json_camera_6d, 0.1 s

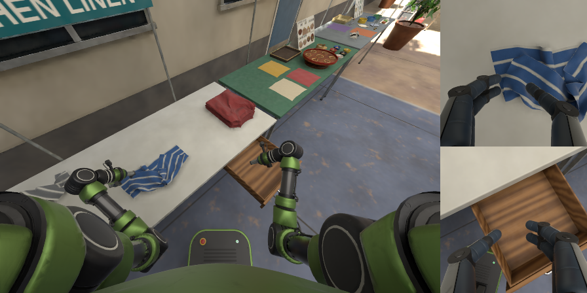R 216 77 833, -9 16 98, 94 -32 14, 40, tips 0 -29 145, 12 28 147, -12 28 147. L -496 171 763, -23 32 92, 85 -40 35, 40, tips 0 29 146, 12 -28 146, -12 -28 146. Base. Head 0 55. Camera 1620, 0 -57 -82
{"right": {"position": [0.216, 0.077, 0.833], "rotation": [-0.336, -0.934, 0.124, 0.937, -0.318, 0.143], "gripper": 0.040, "thumb": [0.000, -0.029, 0.145], "index": [0.012, 0.028, 0.147], "middle": [-0.012, 0.028, 0.147]}, "left": {"position": [-0.496, 0.171, 0.763], "rotation": [-0.480, -0.858, 0.182, 0.846, -0.399, 0.353], "gripper": 0.040, "thumb": [0.000, 0.029, 0.146], "index": [0.012, -0.028, 0.146], "middle": [-0.012, -0.028, 0.146]}, "base": [0.000, 0.000, 0.000], "head": [0.000, 0.960]}

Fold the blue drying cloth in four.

{"right": {"position": [0.165, 0.042, 0.850], "rotation": [-0.482, -0.863, 0.151, 0.873, -0.458, 0.170], "gripper": 0.040, "thumb": [0.000, -0.029, 0.145], "index": [0.012, 0.028, 0.147], "middle": [-0.012, 0.028, 0.146]}, "left": {"position": [-0.543, 0.176, 0.756], "rotation": [-0.443, -0.878, 0.182, 0.862, -0.361, 0.355], "gripper": 0.041, "thumb": [0.000, 0.029, 0.146], "index": [0.012, -0.029, 0.146], "middle": [-0.012, -0.028, 0.146]}, "base": [0.000, 0.000, 0.000], "head": [-0.001, 0.957]}
